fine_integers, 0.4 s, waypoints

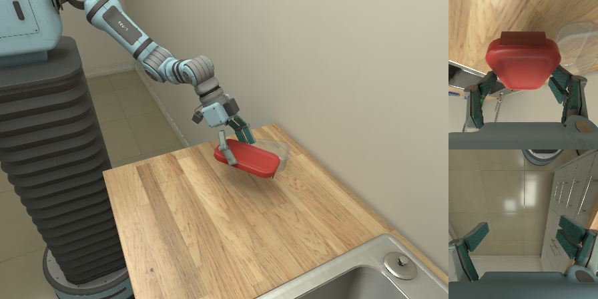R 553 -212 216, 0 0 -100, 0 100 0, 120. L 522 475 119, 48 28 -83, -63 77 -11, 97. Camera 1077 155 621, -71 35 -62, 44 90 1
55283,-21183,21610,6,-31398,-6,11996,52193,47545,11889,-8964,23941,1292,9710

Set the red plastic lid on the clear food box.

55263,-21192,21637,8,-31406,8,11999,47482,55408,12010,-11521,23233,1631,8738
